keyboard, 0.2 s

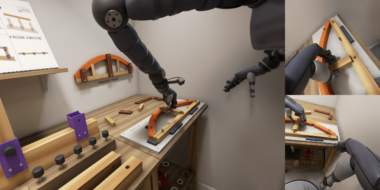R 444 196 631, -35 93 -15, -49 -4 87, 96, tips 15 -12 123, 21 106 124, 4 106 125, -13 107 122, -28 104 102. L 130 281 667, -1 100 -2, -60 -2 -80, 16, tips 16 -30 125, 25 -60 126, 6 -61 125, -10 -43 56, -22 -42 51. Camera 327, -2 28 96, 100 7 0

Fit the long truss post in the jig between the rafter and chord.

L> a1 f8 x15
